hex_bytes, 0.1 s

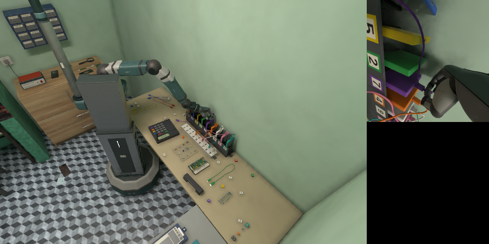R 234 1055 1025, 59 48 -65, 73 3 69, 0, tips 18 42 105, 20 49 106, 7 44 71. Base. Camera 1249, 1 73 69, 100 -1 0

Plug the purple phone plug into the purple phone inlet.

800800800800800800FFD8008008008017FA7F2800800800800800800
